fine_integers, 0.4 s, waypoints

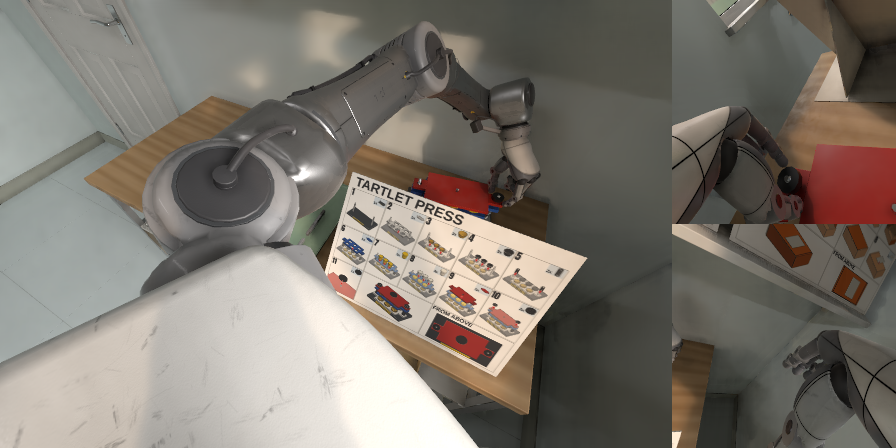R 573 -41 542, 0 0 -100, 100 0 0, 104, tips 9 -10 133, 25 112 135, 7 113 135, -11 113 131. L 723 255 117, 0 0 -100, 16 99 0, 22, tips 14 -24 134, 17 -77 135, 7 -47 76, -11 -43 68. Base. Head 58 53. Camera 97 64 653, 32 51 -80, 84 -54 0
57304,-4148,54205,-22197,-22210,28,10370,877,-990,13310,2489,11226,13491,652,11269,13534,-1137,11310,13134,72307,25549,11719,-2468,-31279,65,2202,1414,-2372,13427,1671,-7702,13502,722,-4686,7566,-1077,-4340,6790,0,0,0,10061,9207

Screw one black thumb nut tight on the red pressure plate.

57277,-4121,54217,-22199,-22211,8,10370,878,-985,13311,2491,11221,13493,655,11266,13535,-1140,11305,13136,72333,25493,11729,-1035,-31375,15,2286,1448,-2381,13428,1672,-7783,13496,622,-4686,7966,-1077,-4339,7090,9,-3,-4,10059,9206
